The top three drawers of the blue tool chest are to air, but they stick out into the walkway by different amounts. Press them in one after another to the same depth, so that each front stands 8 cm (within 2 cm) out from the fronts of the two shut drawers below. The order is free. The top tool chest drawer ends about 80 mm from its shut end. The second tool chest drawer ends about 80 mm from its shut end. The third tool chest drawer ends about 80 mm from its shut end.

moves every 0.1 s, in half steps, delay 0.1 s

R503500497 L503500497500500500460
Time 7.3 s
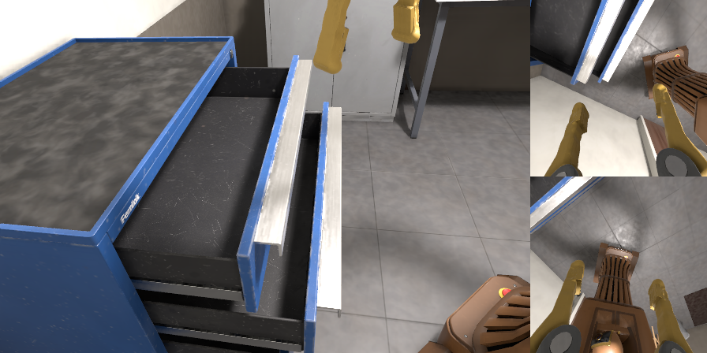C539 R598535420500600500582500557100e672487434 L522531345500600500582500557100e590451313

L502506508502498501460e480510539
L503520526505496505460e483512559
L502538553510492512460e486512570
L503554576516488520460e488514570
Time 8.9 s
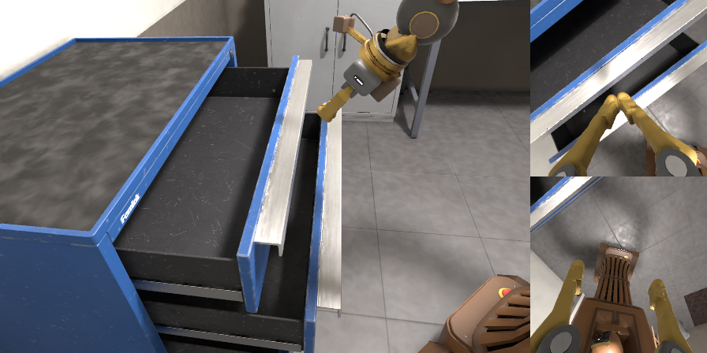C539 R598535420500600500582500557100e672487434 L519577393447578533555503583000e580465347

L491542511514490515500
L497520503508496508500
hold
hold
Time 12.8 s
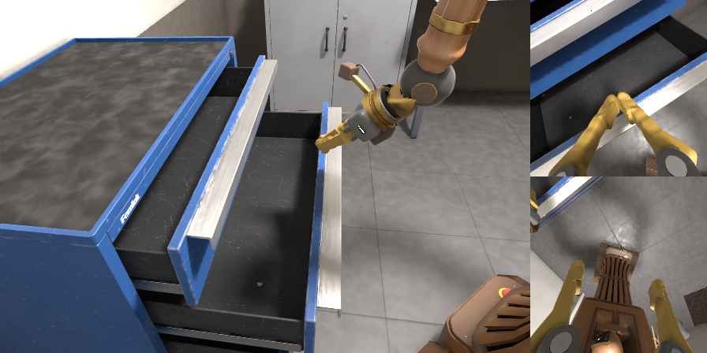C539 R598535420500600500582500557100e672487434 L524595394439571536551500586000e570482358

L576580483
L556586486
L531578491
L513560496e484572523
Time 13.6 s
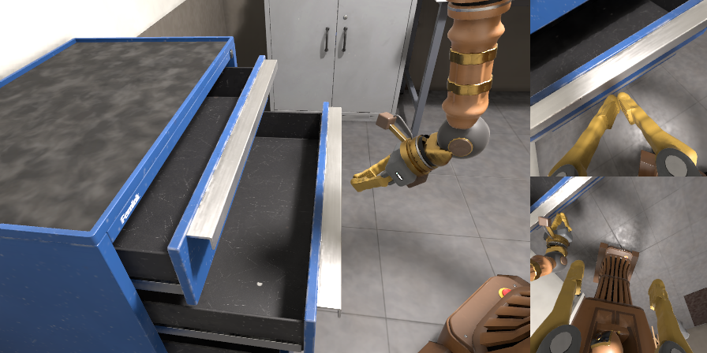C539 R598535420500600500582500557100e672487434 L537615391439571536551500586000e567500367

L489500499
L477500500
L466500503
L458500506
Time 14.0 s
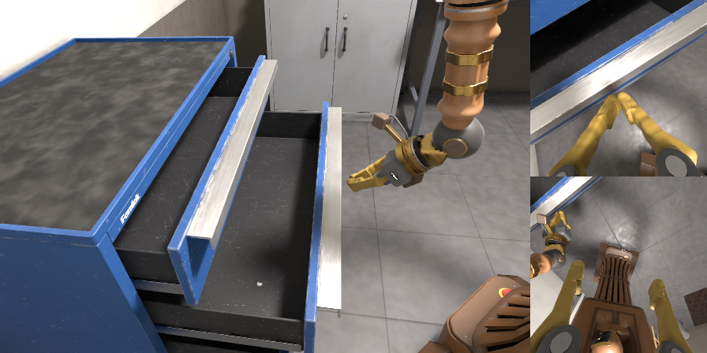C539 R598535420500600500582500557100e672487434 L533615392439571536551500586000e565500366

L450498506
L440498508
L430498509
L428498510
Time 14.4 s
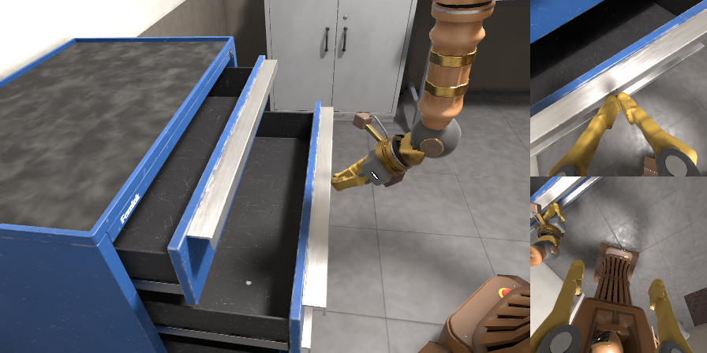C539 R598535420500600500582500557100e672487434 L526616393439571536551500586000e563500364

L424498511
L420498510
L418496510
L420496510
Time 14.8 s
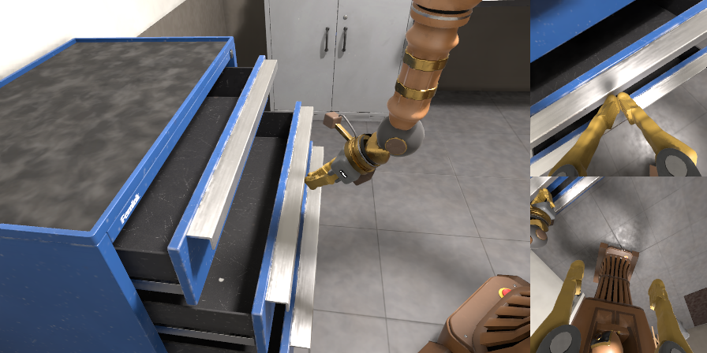C539 R598535420500600500582500557100e672487434 L512616396440571536551500586000e560502360

L422496509
L424496509
L432496509
L443496505
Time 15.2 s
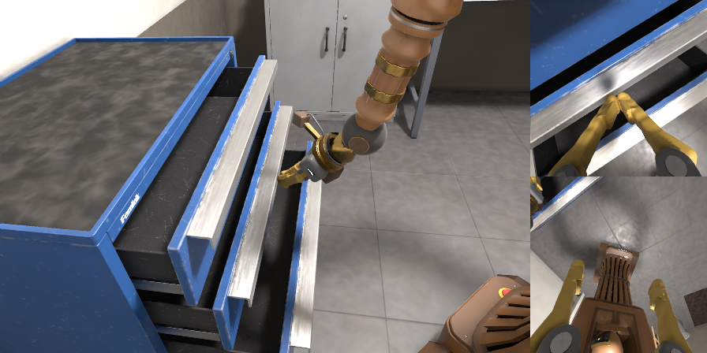C539 R598535420500600500582500557100e672487434 L499616398440571536551500586000e556505357

L459496503
L469496500
hold
hold
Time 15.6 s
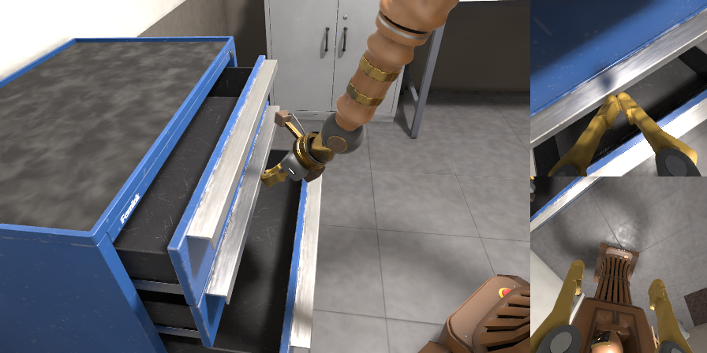C539 R598535420500600500582500557100e672487434 L491616400440571536551500586000e554508356

L499498496
hold
hold
L521504492
L545512490
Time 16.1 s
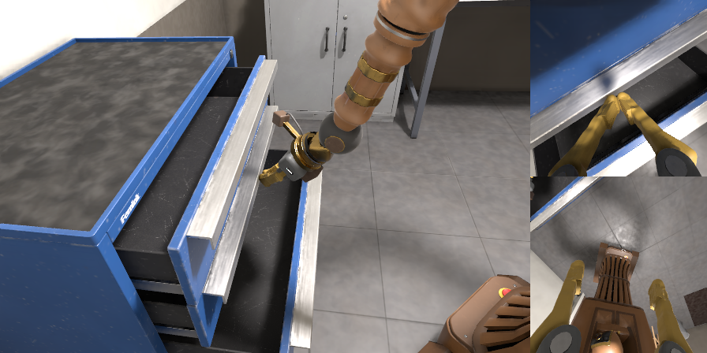C539 R598535420500600500582500557100e672487434 L491616399439571536551500586000e554508355

L579526484
L600534480
L610546478
L610554478
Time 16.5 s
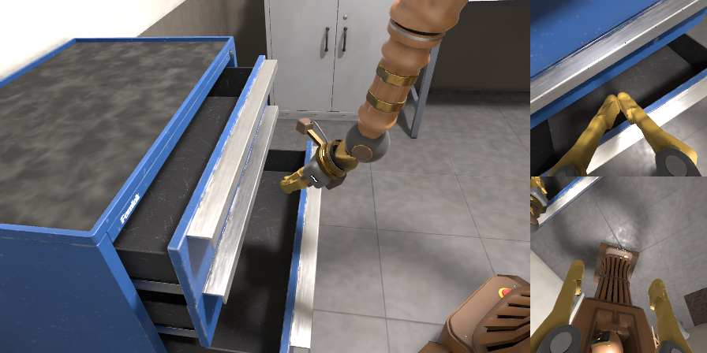C539 R598535420500600500582500557100e672487434 L504620397439571536551500586000e556508358

L604566477
L596574479
L576588483
L554592487
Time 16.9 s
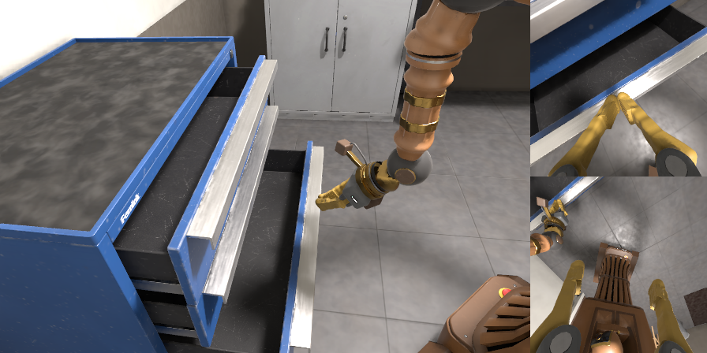C539 R598535420500600500582500557100e672487434 L522632394439571536551500586000e559515364

L529584492
L511564495
L501534498
L499514498
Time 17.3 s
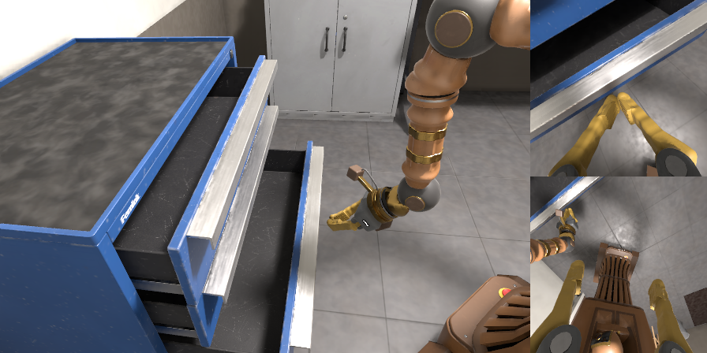C539 R598535420500600500582500557100e672487434 L527646393439571536550500586000e561530368

hold
hold
hold
L489498499
L477498500
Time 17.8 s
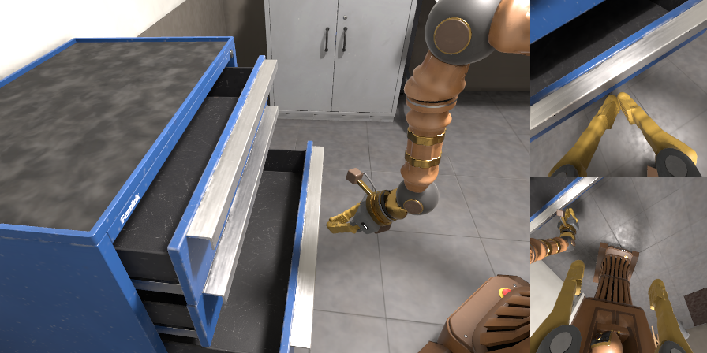C539 R598535420500600500582500557100e672487434 L527647393439571536551500586000e561532367

L468498503
L461500503
L456498506
L446498507
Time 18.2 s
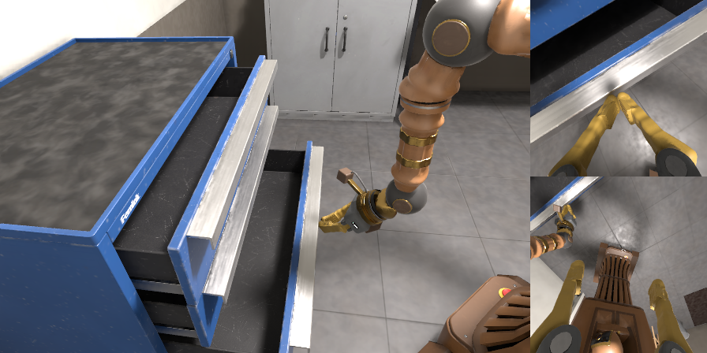C539 R598535420500600500582500557100e672487434 L521648394440571536551500586000e560532366

L438498507
L434496508
L429496507
L425496508
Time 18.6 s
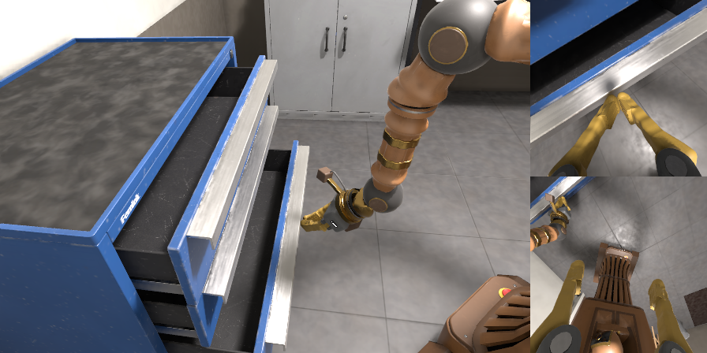C539 R598535420500600500582500557100e672487434 L511648396440571536551500586000e558533363

L425496508
L429496507
L440496506
L449494504
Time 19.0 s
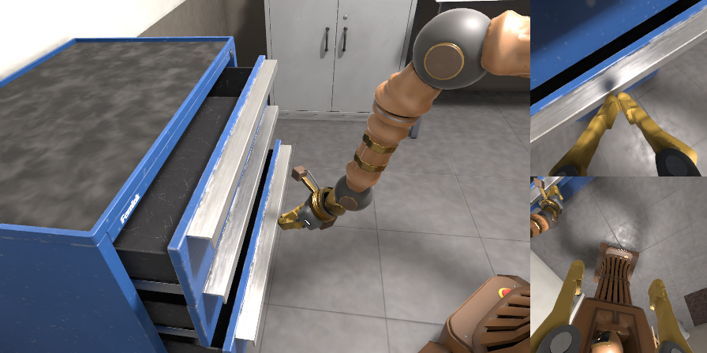C539 R598535420500600500582500557100e672487434 L498648398440571536551500586000e556537360

L463494502
L473494499
hold
hold
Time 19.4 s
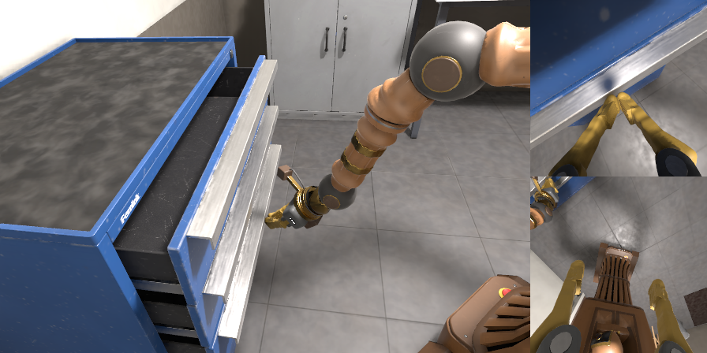C539 R598535420500600500582500557100e672487434 L491648400440571536551500586000e555540358

L498496494
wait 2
L535494490501498502540
L572488484501498502540
L608478478500500500540
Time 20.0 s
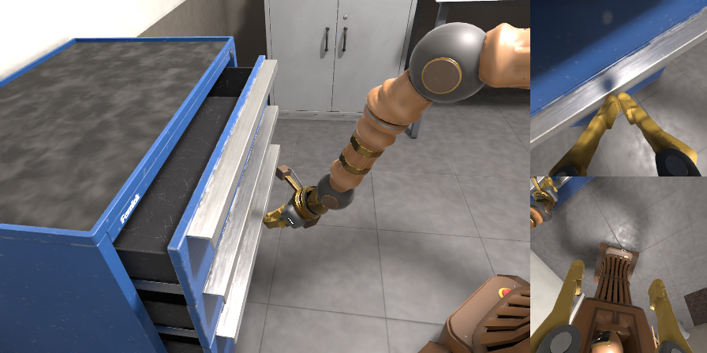C539 R598535420500600500582500557100e672487434 L492647399439571536551500586002e555539358

L616462476498500501540
L613448475498500501540
L604438477498500501540
L580440482500500500528
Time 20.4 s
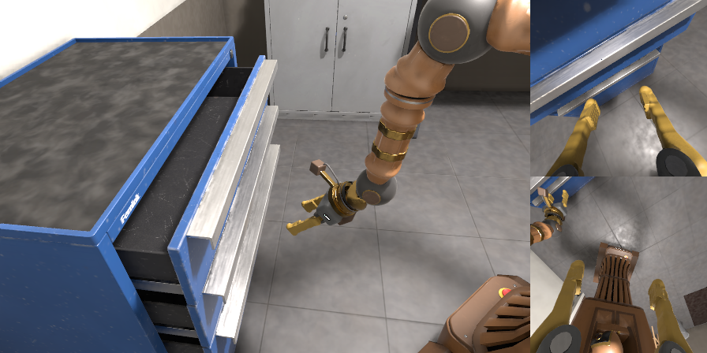C539 R598535420500600500582500557100e672487434 L511642396439571536550500586071e557528363

L556450486
L531468491
hold
hold
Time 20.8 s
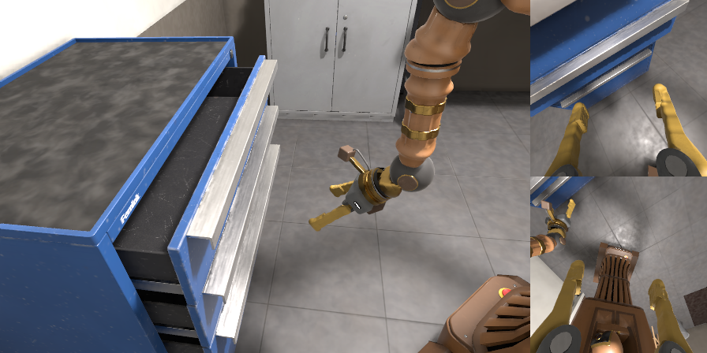C539 R598535420500600500582500557100e672487434 L522633394439571536550499586099e560517366

hold
hold
hold
hold
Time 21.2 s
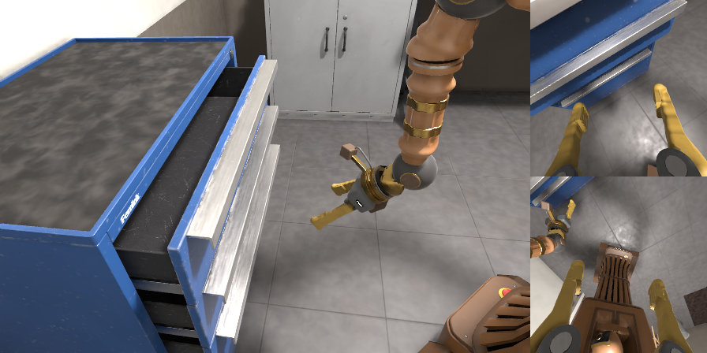C539 R598535420500600500582500557100e672487434 L522633394439571536550500586099e560517366

hold
hold
hold
hold
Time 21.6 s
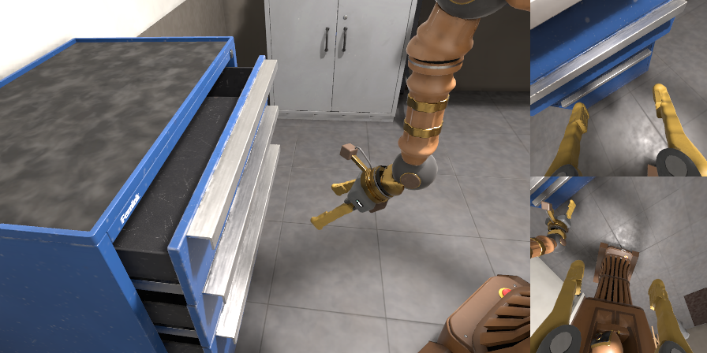C539 R598535420500600500582500557100e672487434 L522633394439571536550500586099e560517366

done
